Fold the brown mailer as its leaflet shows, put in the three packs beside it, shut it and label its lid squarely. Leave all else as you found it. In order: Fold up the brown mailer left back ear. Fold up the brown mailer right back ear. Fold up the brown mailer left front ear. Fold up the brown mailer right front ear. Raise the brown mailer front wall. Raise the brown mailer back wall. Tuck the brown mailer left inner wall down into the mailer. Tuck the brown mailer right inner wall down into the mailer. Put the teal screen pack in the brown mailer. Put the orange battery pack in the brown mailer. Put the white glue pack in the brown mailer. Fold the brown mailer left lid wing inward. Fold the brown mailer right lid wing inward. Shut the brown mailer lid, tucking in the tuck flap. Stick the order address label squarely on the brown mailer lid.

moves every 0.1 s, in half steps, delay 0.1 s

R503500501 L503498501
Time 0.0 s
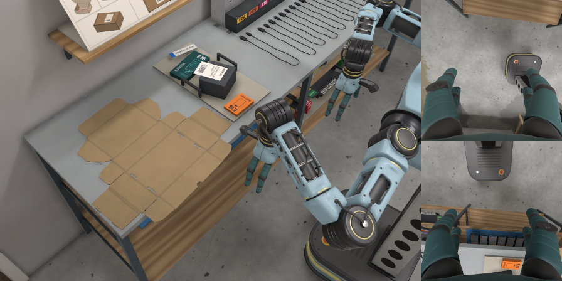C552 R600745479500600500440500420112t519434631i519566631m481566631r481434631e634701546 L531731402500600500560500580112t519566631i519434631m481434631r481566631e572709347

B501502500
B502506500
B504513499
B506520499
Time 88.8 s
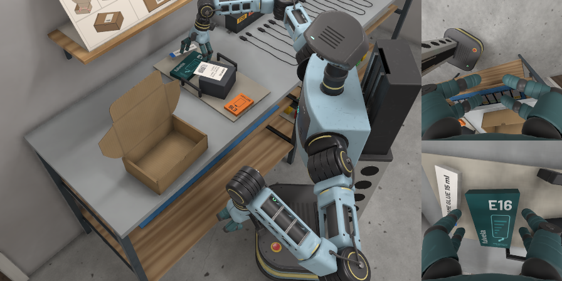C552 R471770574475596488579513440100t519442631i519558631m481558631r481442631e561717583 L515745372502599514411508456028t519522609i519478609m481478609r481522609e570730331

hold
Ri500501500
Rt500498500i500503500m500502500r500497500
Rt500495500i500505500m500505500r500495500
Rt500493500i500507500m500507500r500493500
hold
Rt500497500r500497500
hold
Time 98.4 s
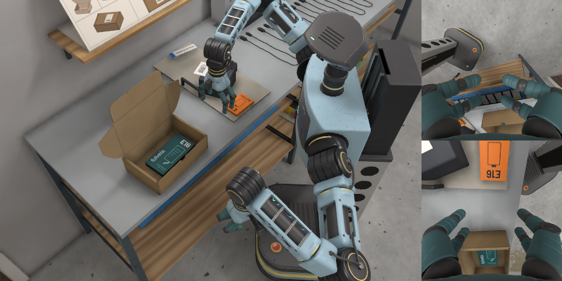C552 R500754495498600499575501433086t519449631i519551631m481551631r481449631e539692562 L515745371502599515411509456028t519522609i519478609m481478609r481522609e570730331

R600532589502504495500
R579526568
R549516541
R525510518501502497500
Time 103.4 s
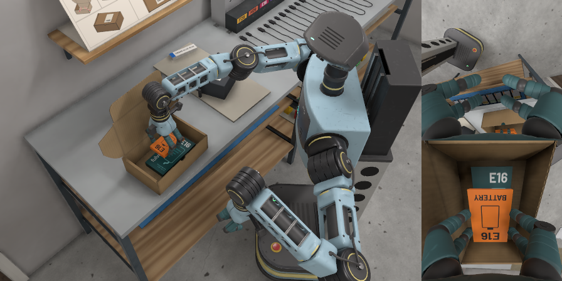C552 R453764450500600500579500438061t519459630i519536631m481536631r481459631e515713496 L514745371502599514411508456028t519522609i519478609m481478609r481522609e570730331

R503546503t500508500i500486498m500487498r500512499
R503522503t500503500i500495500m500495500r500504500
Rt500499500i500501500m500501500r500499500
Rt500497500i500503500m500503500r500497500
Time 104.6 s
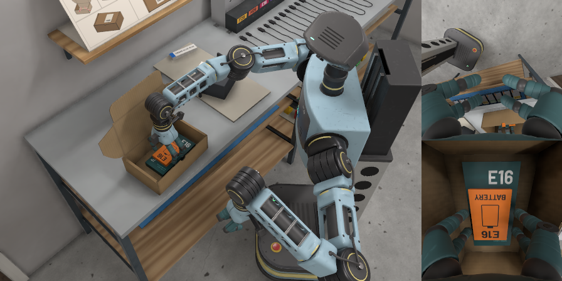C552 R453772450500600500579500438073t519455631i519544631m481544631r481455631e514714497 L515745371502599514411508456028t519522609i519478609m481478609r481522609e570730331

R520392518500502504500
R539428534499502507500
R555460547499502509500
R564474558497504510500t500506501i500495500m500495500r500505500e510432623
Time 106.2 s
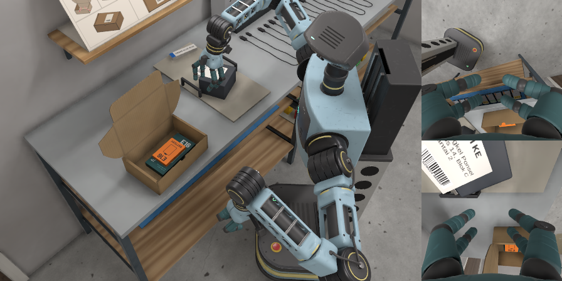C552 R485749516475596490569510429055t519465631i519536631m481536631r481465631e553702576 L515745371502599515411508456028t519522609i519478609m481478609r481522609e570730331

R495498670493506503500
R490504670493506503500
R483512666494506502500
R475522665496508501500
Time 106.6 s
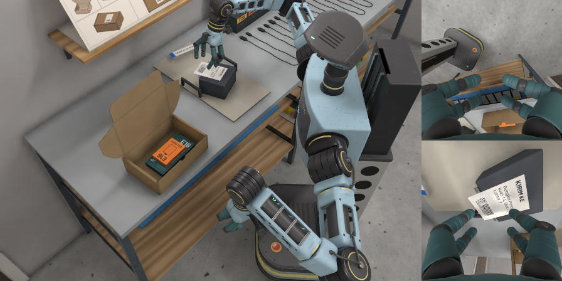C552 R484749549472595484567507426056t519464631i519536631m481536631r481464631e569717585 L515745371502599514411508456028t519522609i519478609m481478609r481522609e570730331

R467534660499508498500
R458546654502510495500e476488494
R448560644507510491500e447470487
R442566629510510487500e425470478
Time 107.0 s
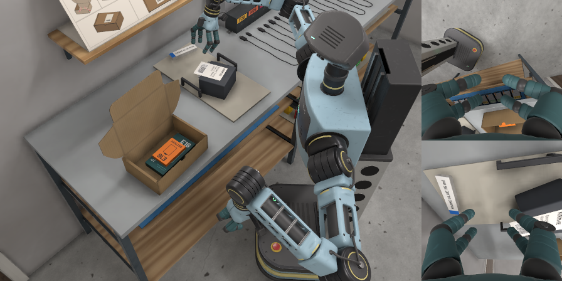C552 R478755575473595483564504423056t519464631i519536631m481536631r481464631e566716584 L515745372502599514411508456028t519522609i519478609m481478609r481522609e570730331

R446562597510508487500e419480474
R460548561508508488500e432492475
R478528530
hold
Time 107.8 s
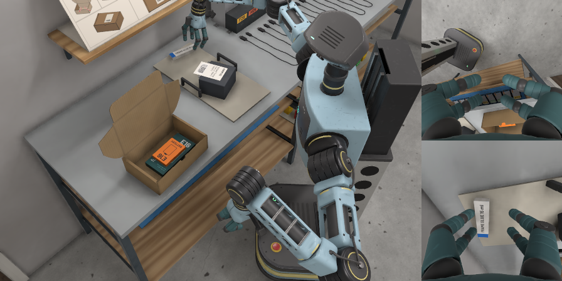C552 R469766592481598489560503420056t519464631i519536631m481536631r481464631e554714580 L515745372502599514411508456028t519522609i519478609m481478609r481522609e570730331

hold
R482518514504500490500
R462536524508502482500t500505500i500495500m500495500r500505500
R453550517511504474500
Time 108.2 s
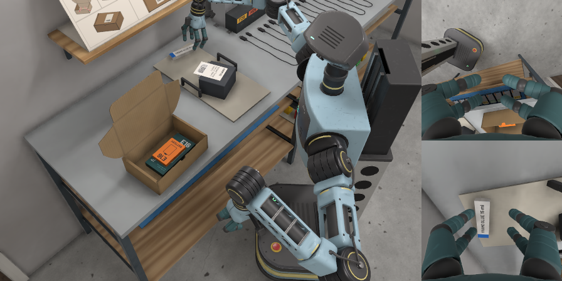C552 R467767594484598491560502420056t519464631i519536631m481536631r481464631e547713577 L515745372502599514411508456028t519522609i519478609m481478609r481522609e570730331

R457552500514506475500t500505500i500495500m500495500r500505500
R472540490514508481500t500505500i500495500m500495500r500505500
R482526488512506487500t500505500i500495500m500495500r500505500
Rt500505500i500495500m500495500r500505500
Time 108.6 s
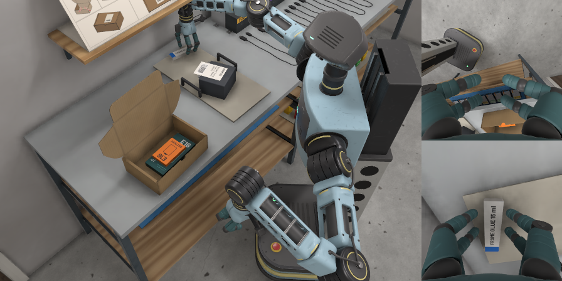C552 R460776594498600498557499418043t519471631i519530631m481530631r481470631e532716567 L514745371502599514411508456028t519522609i519478609m481478609r481522609e570730331

Rt500506500i500495500m500495500r500505500
Rt500506500i500495500m500495500r500505500
Rt500506500i500495500m500495500r500505500
Rt500506500i500495500m500495500r500505500
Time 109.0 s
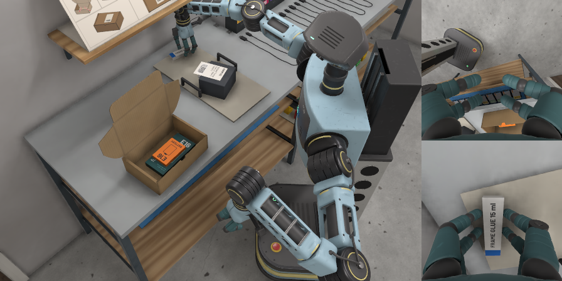C552 R460777594500600500556500417032t519477631i519525631m481525631r481475631e531717565 L515745371502599514411508456028t519522609i519478609m481478609r481522609e570730331

Rt500501500i500501500m500499500r500505500
Rt500503499i500496499m500496499r500504499
Rt500507497i500489497m500489497r500509497
Rt500511496i500482495m500483495r500515495
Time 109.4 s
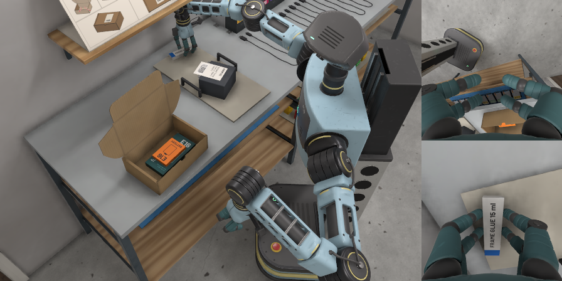C552 R460777594500600500556500417028t519480631i519524631m481523631r481479631e531717565 L515745372502599514411508456028t519522609i519478609m481478609r481522609e570730331

R501500497t500511496i500482494m500482494r500516494
hold
R503500497
hold
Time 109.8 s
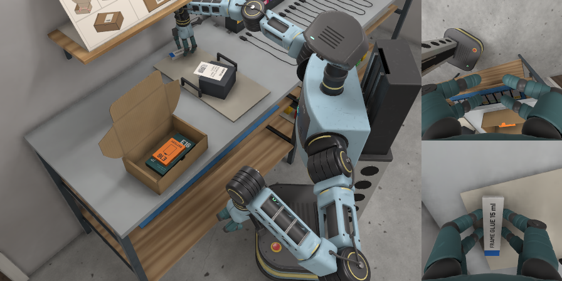C552 R459777594500600500556500417026t519481631i519523631m481522631r481480631e531717565 L515745372502599514411508456028t519522609i519478609m481478609r481522609e570730331

R504498499
hold
hold
R525478499495500509500
R551456493488496520500
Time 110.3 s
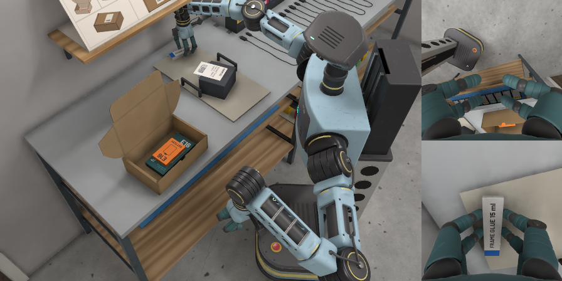C552 R460777593500600500556500417026t519481631i519523631m481522631r481480631e532716567 L514745372502599514411508456028t519522609i519478609m481478609r481522609e570730331

R583434471482492531500
R599422441480490536500
R597416408483488533500
R582416383488488524500
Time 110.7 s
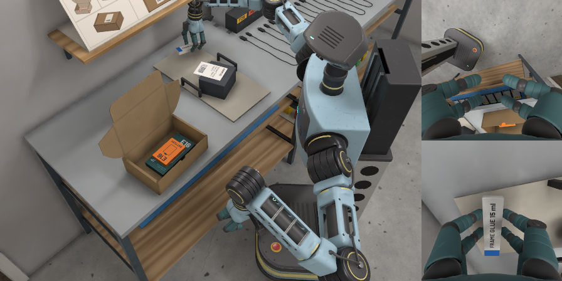C552 R472766588483598491559503419026t519481631i519523631m481522631r481480631e561715583 L515745372502599514411508456028t519522609i519478609m481478609r481522609e570730331

R563422367495488515500
R549430358500488506500
R537442350504488499500
R530454344507488495500e472458490
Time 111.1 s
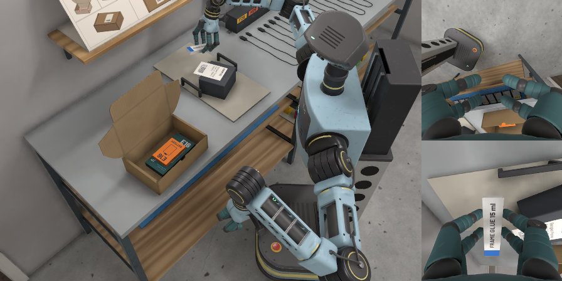C552 R482753565474596488564507423026t519481631i519523631m481522631r481480631e569718585 L515745372502599514411508456028t519522609i519478609m481478609r481522609e570730331

R526468339508488493500e455448484
R523480336508490493500e443438475
R518492335506490493500e430434465
R514500335506490493500
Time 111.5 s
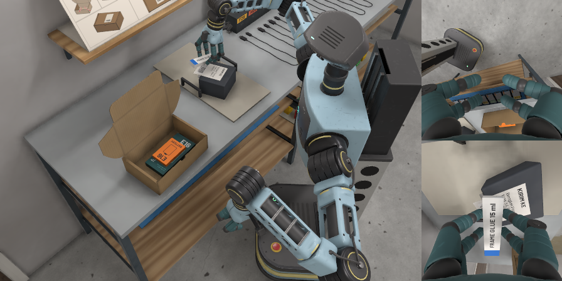C552 R486748538478597492569509428026t519481631i519523631m481522631r481480631e560708581 L515745371502599514411508456028t519522609i519478609m481478609r481522609e570730331

R507506334506490493500
R498508333506490493500
R487510333505492491500e392434397
R475510335505492491500
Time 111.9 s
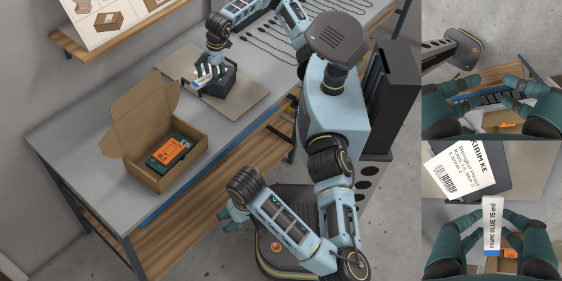C552 R487748510482598496573510432026t519481631i519523631m481522631r481480631e543696568 L515745371502599514411508456028t519522609i519478609m481478609r481522609e570730331

R460510340505492491500
R447510345503494490500
R430512351502494488500
R416514359502494488500
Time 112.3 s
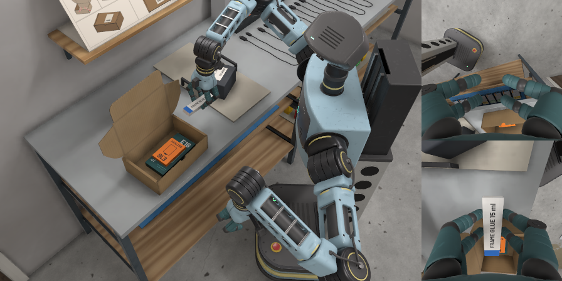C552 R481750486488599499576508435026t519481631i519523631m481522631r481480631e529691550 L515745371502599514411508456028t519522609i519478609m481478609r481522609e570730331

R402516367502494488500
R397518377500496489500
R413518401498498490500
R439514429498498494500
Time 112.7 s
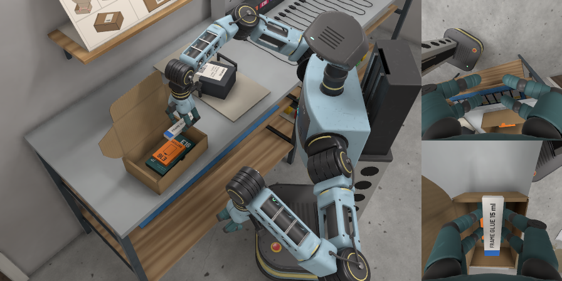C552 R462753461498600501578502438026t519481631i519523631m481522631r481480631e515700513 L514745371502599514411508456028t519522609i519478609m481478609r481522609e570730331

R467508461
hold
hold
hold
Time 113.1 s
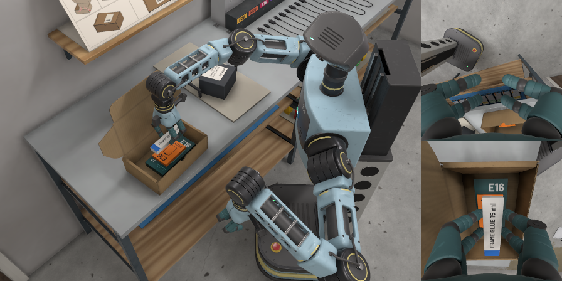C552 R456754454500600500578500438026t519481631i519523631m481522631r481480631e515704503 L515745371502599514411508456028t519522609i519478609m481478609r481522609e570730331

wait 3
R503498503500500500500
hold
hold
R503500503
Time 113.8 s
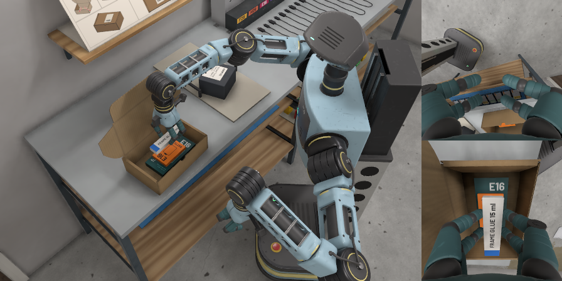C552 R456755454500600500579500438026t519481631i519523631m481522631r481480631e515704503 L515745371502599514411508456028t519522609i519478609m481478609r481522609e570730331

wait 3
R501538504
R501576502
R501586502
R503566501t500507498i500487496m500487496r500511496
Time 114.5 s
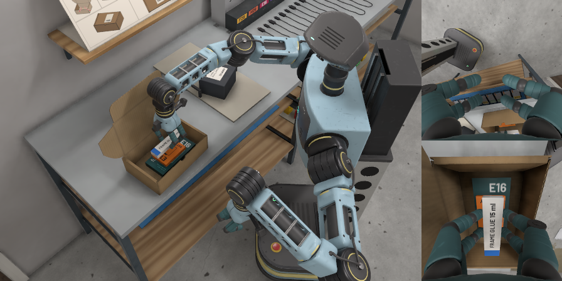C552 R456764454500600500578500438026t519481631i519523631m481522631r481480631e513708505 L514745371502599514411508456028t519522609i519478609m481478609r481522609e570730331

R503534503t500503499i500496499m500496499r500504499
Rt500499500i500501500m500501500r500499500
Rt500497500i500503500m500503500r500497500
R503498501t500495500i500505500m500505500r500495500
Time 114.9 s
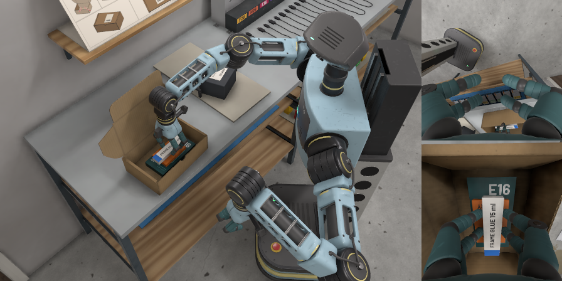C552 R456769454500600500579500438031t519478631i519525631m481524631r481477631e513710506 L515745371502599514411508456028t519522609i519478609m481478609r481522609e570730331

Rt500492500i500507500m500507500r500493500
Rt500494500i500504500m500504500
Ri500501500r500497500
hold
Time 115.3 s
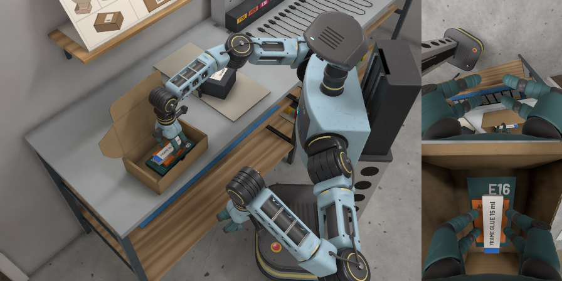C552 R456769454500600500579500438043t519471631i519530631m481529631r481471631e513710506 L515745371502599514411508456028t519522609i519478609m481478609r481522609e570730331

hold
R503466503
R503432503
R503404501
R507404501
R528432500
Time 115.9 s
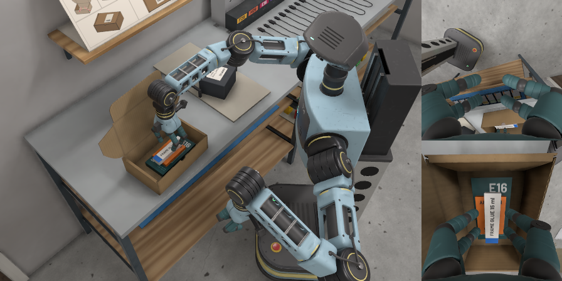C552 R456758454499600500579500438042t519471631i519529631m481529631r481471631e514705504 L515745371502599514411508456028t519522609i519478609m481478609r481522609e570730331

R552466501
R559490502
R553498503e505472535
R532498500
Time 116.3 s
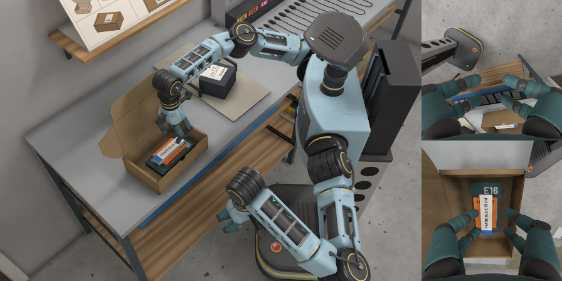C552 R463751454499600500579501438042t519471631i519529631m481529631r481471631e516699511 L515745371502599514411508456028t519522609i519478609m481478609r481522609e570730331

R517500500
hold
hold
hold
